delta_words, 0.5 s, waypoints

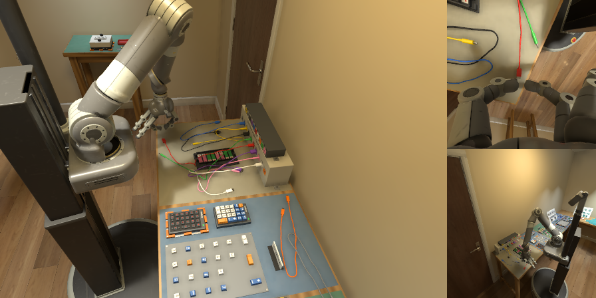R -241 813 1002, -3 100 -1, -89 -3 -46, 9, tips 0 -17 158, 30 125 157, 0 15 160, -30 125 156. Base. Camera 1716, 4 68 73, 100 -7 0

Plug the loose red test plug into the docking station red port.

R right 2 down 100 away 1 tipnear 1 cw 1 tipleft 2 close 1t500500500i500500500m500500500r500500500 B500500500
